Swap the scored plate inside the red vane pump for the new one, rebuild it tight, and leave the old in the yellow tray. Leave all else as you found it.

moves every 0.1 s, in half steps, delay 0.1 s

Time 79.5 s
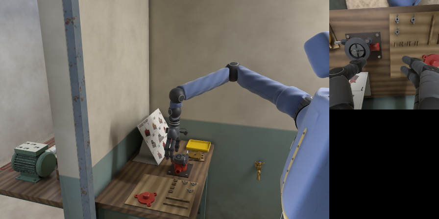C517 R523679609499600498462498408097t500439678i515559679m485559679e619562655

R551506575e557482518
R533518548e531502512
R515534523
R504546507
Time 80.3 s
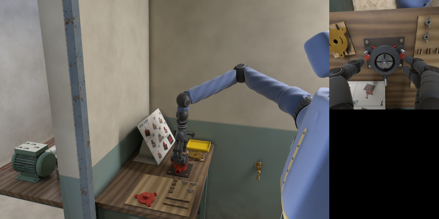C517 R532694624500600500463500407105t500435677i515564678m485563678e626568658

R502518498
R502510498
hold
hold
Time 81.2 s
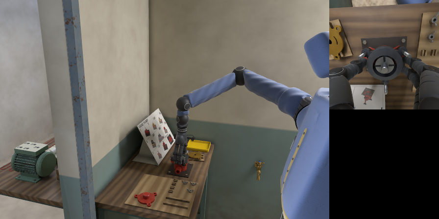C517 R532698624500600500463500407087t500446677i515555678m485555678e626569659

Rt500499500i500497500m500496500
Rt500511499i500490499m500489499
Rt500523497i500482498m500481498
Rt500524497i500481498m500480498
Rt500529495i500476497m500474496
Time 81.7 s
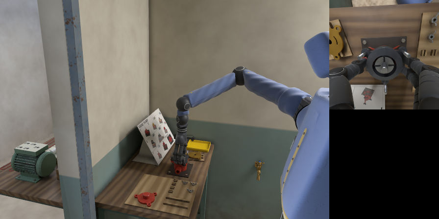C517 R532698624500600500463500407083t500447676i515552678m485553678e626569659

Rt500529495i500475497
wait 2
R502486498
R502476498
R501462496
R501454496
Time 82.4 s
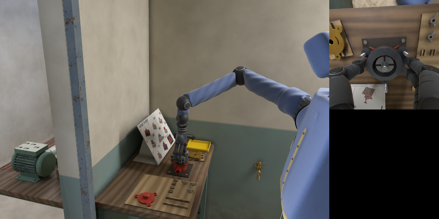C517 R533694624500600500463500407083t500447676i515552678m485553678e627568659

R501446496
R501448496
R500450498e503478497
R500456498
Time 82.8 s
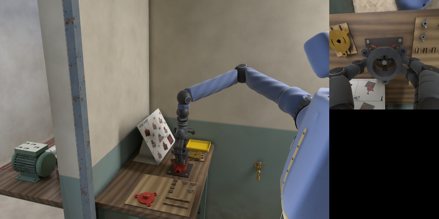C517 R532685624500600500463500407083t500447676i515552678m485553678e629564659

R501462496
R501468496
R502480498
hold
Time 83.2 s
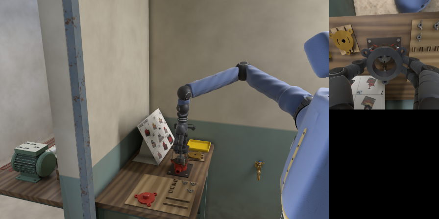C517 R532680624500600500463500407083t500447676i515552678m485553678e630561659

R502492498
hold
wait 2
R496492489
R487492478
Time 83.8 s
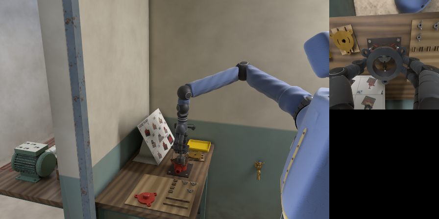C517 R532680624500600500463500407083t500447676i515552678m485552678e629561658

R476492464
R469492451500500498500e451496480
R458492435e435494471
R449492423e425496465
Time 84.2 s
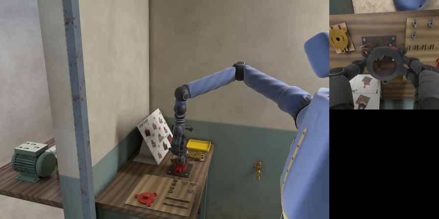C517 R526680616501600500463500407083t500447676i515552678m485552678e618560654

R448496417500500500500e422502461
R448502419e424504459
R449514425500500500500e423514457
R452526428500500500500e425520457
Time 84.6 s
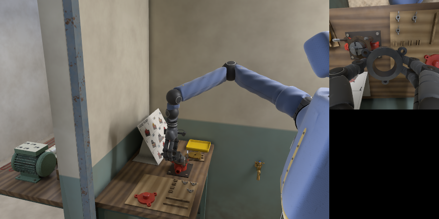C517 R514682599502600500463501407083t500447676i515552678m485552678e601561645

R458542435e432532461
R461552441500500500500e437540462
R466560446e441546463
R469562451e450546468
